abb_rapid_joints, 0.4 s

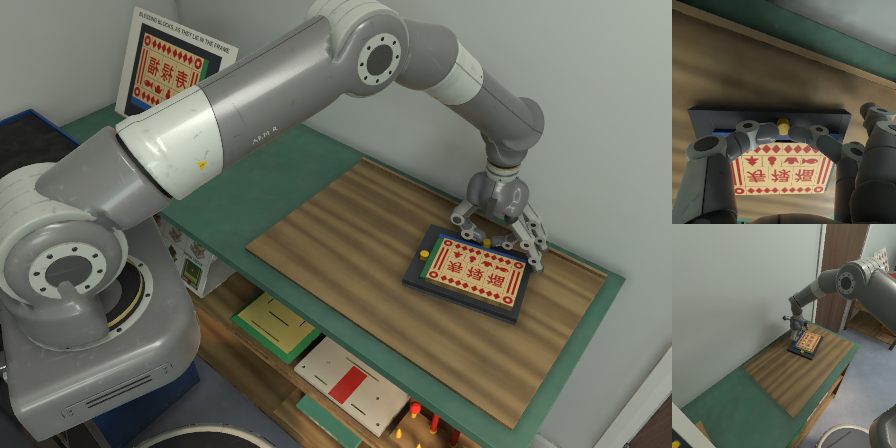R joints -3 67 0 63 -18 57 45, 765 23 44, 3 -4 -100, 57 -82 5, 10, tips 0 -18 158, 30 105 171, 0 15 160, -30 106 171. Torso joints 839. Camera 123 -485 805, 36 64 -68, 87 -49 0
MoveAbsJ [-2.6,66.6,0.2,63.4,-18.4,56.6,45.1], vmax, fine, tool0;
g_MoveTo 10.1;
Set_thumb [0.0,-18.1,157.8];
Set_index [30.3,104.9,170.6];
Set_middle [0.0,15.2,159.9];
Set_ring [-30.3,106.1,170.7];
Set_torso [838.8];

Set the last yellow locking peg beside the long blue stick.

MoveAbsJ [-2.6,66.2,0.2,63.5,-18.5,56.9,44.9], vmax, fine, tool0;
g_MoveTo 12.0;
Set_thumb [0.0,-19.7,158.0];
Set_index [30.3,105.0,170.6];
Set_middle [0.0,16.7,160.1];
Set_ring [-30.3,106.2,170.6];
